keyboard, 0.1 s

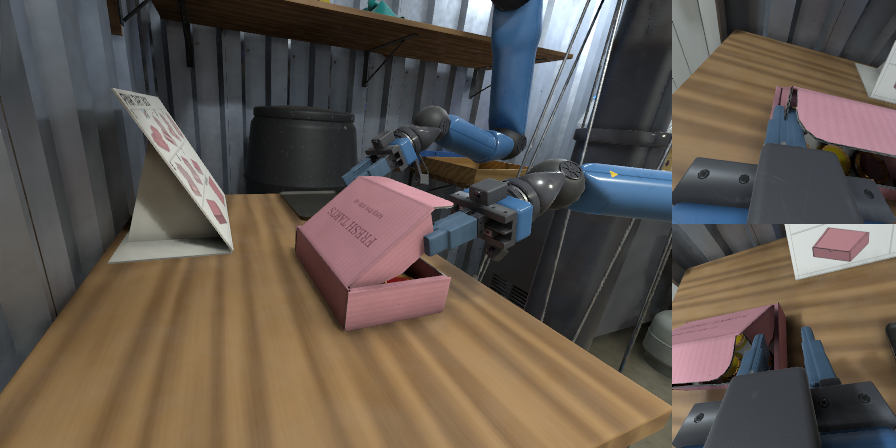R 46 116 610, -72 52 -45, -45 14 88, 40. L 132 143 373, -87 32 -37, -40 -4 92, 2. Base. Camera 1068, 2 32 95, 100 -7 0

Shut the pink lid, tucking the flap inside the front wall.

R> a10 r2 s4 q4 l6 L> x1
